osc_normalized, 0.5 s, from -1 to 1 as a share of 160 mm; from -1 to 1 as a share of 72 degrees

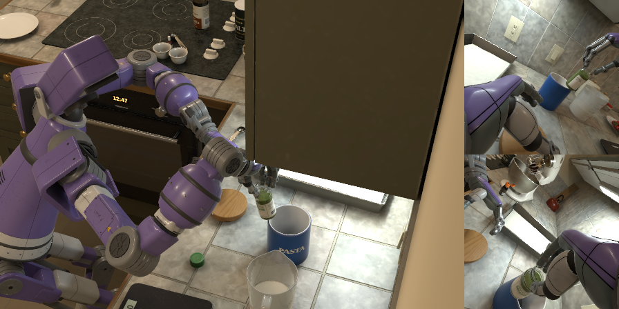R 464 -430 231, 20 -12 -97, 81 57 10, 26, tips 15 26 124, 21 68 126, 3 66 125, -13 61 121. L 445 -242 113, -45 -78 -43, -86 50 0, 80, tips 15 1 125, 21 -94 126, 4 -94 125, -13 -95 122. Camera -63 -1474 1370, 30 69 -66, 91 -41 -2

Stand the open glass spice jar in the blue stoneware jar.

[0.186, -0.118, 0.033, -0.010, -0.043, -0.060, 0.77, 0.000, 0.000, 0.000, 0.000, 0.000, 0.000, 0.000, 0.000, 0.000, 0.000, 0.000, 0.000, 0.089, 0.738, 0.216, -0.005, 0.000, 0.165, -0.67, 0.000, 0.000, 0.000, 0.000, 0.000, 0.000, 0.000, 0.000, 0.000, 0.000, 0.000, 0.000]
